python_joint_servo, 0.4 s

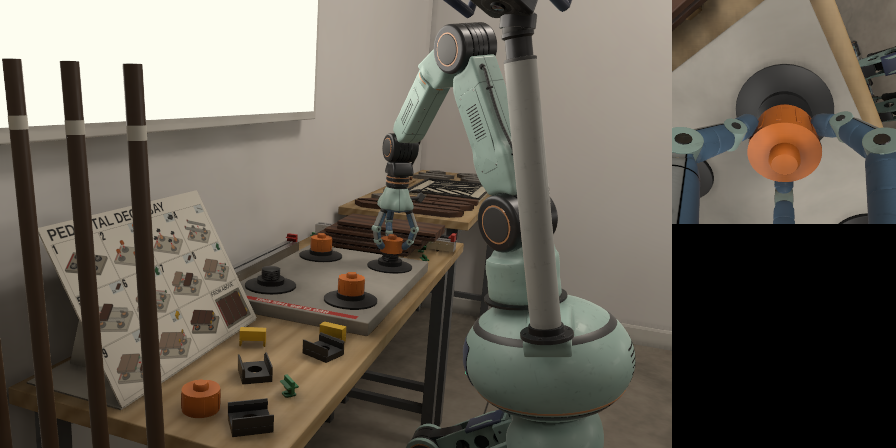R joints 41 10 121 13 40 -168, 288 -253 97, 2 0 -100, -46 89 -1, 52, tips 0 -33 146, 29 17 146, -30 17 146. Torso joints 140. Base. Camera -111 1304 499, 33 -92 -22, -94 -35 5
arm.servo_j([0.713, 0.171, 2.116, 0.227, 0.698, -2.925])
arm.gripper.move(0.052)
arm.move_thumb(0.000, -0.033, 0.146)
arm.move_index(0.029, 0.017, 0.146)
arm.move_middle(-0.030, 0.017, 0.146)
torso.move(0.140)
base.move(0.000, 0.000, 0.000)

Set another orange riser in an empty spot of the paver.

arm.servo_j([0.703, 0.192, 2.126, 0.224, 0.664, -2.586])
arm.gripper.move(0.037)
arm.move_thumb(0.000, -0.021, 0.142)
arm.move_index(0.014, 0.008, 0.141)
arm.move_middle(-0.014, 0.007, 0.140)
